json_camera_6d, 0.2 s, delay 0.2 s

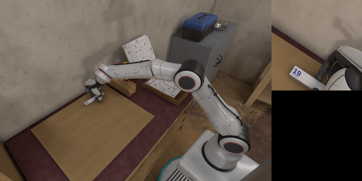R -265 53 1026, 0 75 66, -72 -46 52, 9, tips 25 45 154, 25 89 156, 9 61 93, -14 58 83, -30 58 75. Base. Camera 744, 1 -74 -67
{"arm": {"position": [-0.265, 0.053, 1.026], "rotation": [-0.698, 0.476, -0.535, -0.716, -0.463, 0.522], "gripper": 0.009, "thumb": [0.025, 0.045, 0.154], "index": [0.025, 0.089, 0.156], "middle": [0.009, 0.061, 0.093], "ring": [-0.014, 0.058, 0.083], "little": [-0.030, 0.058, 0.075]}, "base": [0.000, 0.000, 0.000]}

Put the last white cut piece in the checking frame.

{"arm": {"position": [-0.245, 0.023, 0.990], "rotation": [-0.699, 0.475, -0.535, -0.716, -0.464, 0.522], "gripper": 0.000, "thumb": [0.025, 0.055, 0.150], "index": [0.027, 0.078, 0.151], "middle": [0.009, 0.063, 0.090], "ring": [-0.015, 0.060, 0.080], "little": [-0.030, 0.059, 0.073]}, "base": [0.000, 0.000, 0.000]}
